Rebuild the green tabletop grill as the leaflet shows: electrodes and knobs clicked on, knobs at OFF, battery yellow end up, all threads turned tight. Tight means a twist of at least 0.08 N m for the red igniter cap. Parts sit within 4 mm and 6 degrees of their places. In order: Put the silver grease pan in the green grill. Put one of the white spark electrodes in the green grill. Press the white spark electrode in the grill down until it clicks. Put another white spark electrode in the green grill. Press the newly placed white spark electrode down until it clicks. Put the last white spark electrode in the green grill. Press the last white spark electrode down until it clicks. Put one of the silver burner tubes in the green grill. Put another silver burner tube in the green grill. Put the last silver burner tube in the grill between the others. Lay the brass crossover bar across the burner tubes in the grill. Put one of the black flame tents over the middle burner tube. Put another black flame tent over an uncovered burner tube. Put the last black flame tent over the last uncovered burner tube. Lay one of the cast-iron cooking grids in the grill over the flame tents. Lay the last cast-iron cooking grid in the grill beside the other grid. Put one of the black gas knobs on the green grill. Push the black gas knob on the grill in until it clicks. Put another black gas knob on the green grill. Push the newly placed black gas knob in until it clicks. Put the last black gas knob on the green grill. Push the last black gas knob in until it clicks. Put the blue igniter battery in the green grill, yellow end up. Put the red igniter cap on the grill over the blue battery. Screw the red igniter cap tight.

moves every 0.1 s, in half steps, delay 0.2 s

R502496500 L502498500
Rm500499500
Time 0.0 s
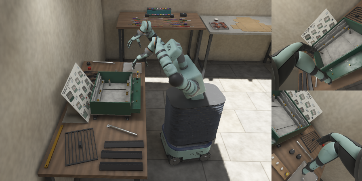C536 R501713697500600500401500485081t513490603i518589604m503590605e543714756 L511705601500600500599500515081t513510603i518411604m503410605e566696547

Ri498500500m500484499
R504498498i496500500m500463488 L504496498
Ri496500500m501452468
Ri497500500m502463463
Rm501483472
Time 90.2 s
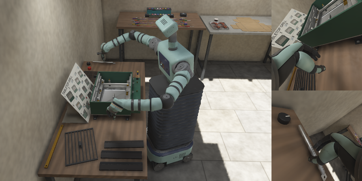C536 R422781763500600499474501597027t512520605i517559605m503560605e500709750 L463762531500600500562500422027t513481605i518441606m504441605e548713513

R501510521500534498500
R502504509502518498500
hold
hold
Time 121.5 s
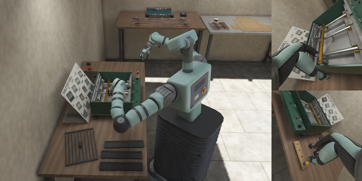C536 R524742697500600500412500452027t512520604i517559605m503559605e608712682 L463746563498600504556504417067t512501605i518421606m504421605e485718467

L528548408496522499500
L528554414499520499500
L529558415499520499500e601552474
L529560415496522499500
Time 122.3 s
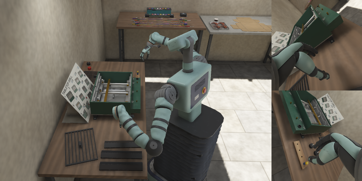C536 R524742697500600500412500452027t512520604i517559605m503559605e608712682 L476767522499600502521502402067t512501605i518421606m504421605e528739447

L530552427497518500500
L523540443497514500500
L517528461499508499500
L509512478499504499500
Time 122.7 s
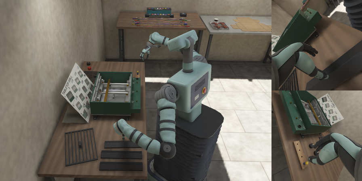C536 R524742697500600500412500452027t512520604i517559605m503559605e608712682 L482780505499600501507501400067t512501605i518421606m504421605e545742447

L504502493
hold
hold
hold
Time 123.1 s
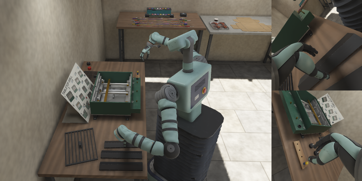C536 R524742697500600500412500452027t512520604i517559605m503559605e608712682 L484784499500600501503501400067t512501605i518421606m504421605e548742447

hold
hold
L503498503
hold
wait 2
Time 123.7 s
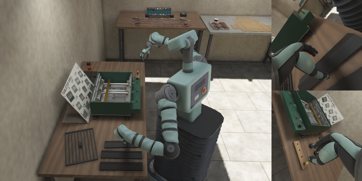C536 R524742697500600500412500452027t512520604i517559605m503559605e608712682 L484784500500600500503500400067t512501605i518421606m504421605e548742447

L499508499
L499518499
L499522499
L499522499e500518511
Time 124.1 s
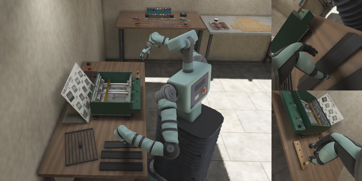C536 R524742698500600500412500452027t512520604i517559605m503559605e608712682 L484785500500600500503500400067t512501605i518421606m504421605e548743447

L499520499e500518511
L499518499e499516510
L501510499499498499500
hold
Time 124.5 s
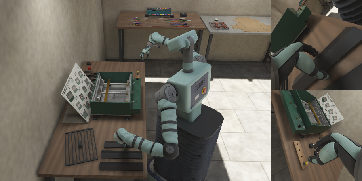C536 R524742698500600500412500452027t512520604i517559605m503559605e608712682 L484790500500600500503500400067t512501605i518421606m504421605e549746449

L501498499499500501500m500499500
hold
Lt500498500i500502500m500503500
Lt500496500i500504500m500505500
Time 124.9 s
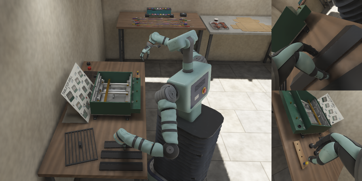C536 R524742698500600500412500452027t512520604i517559605m503559605e608712682 L484792500500600500503500400067t512501605i518421606m504421605e549747450

hold
Lt500496500i500504500m500505500
Lt500496500i500504500m500505500
Lt500496500i500504500m500505500
Lt500496500i500504500m500505500
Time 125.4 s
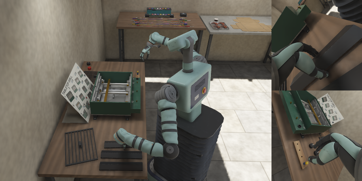C536 R524742698500600500412500452027t512520604i517559605m503559605e608712682 L483792500500600500503500400059t513497605i518425606m504425605e549747450

Lt500496500i500499500m499500500
Li500502500m500501500
Lt500491500i500505500m500503500
L500496500t501487499i500509499m500505499
L501478501
L500458508t501486499i500509499m500506499
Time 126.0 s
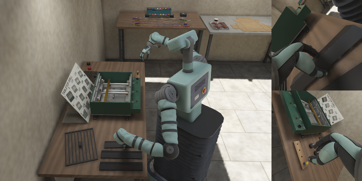C536 R524742697500600500412500452027t512520604i517559605m503559605e608712682 L483792500500600500503500400053t513493605i518428605m504428605e549747450

L494446530
L491440554i500509500
L487434570t500486499e436486495
L485432578501502499500
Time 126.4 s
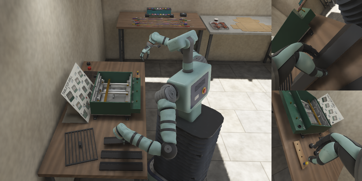C536 R524742697500600500412500452027t512520604i517559605m503559605e608712682 L482783504500600499503499400051t513493605i518429605m504429605e545743447

L485432581
L485430581501502501500
L485428581
L485430581
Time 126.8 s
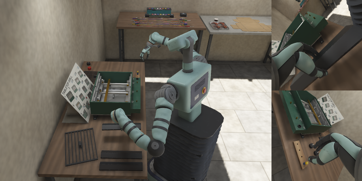C536 R524742698500600500412500452027t512520604i517559605m503559605e608712682 L479769522501600499502499400051t513493605i518429605m504429605e528739447

L485432581e399456535
L485434584503502500500e400452546
L482444590e402446556
L480456596e406446566
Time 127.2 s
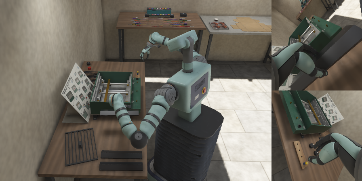C536 R524742697500600500412500452027t512520604i517559605m503559605e608712682 L475756538500600499502499400051t513493605i518429605m504429605e506729452

L478470600501502501500e412460577
L478482603e420488592
L478490603e432518600
L479494606
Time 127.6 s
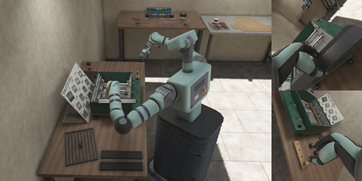C536 R524742698500600500412500452027t512520604i517559605m503559605e608712682 L470747561500600499500499400051t512493605i518429605m504429605e485717466

L480494607503502500500
L480496607
L480498607501502501500
L481498605
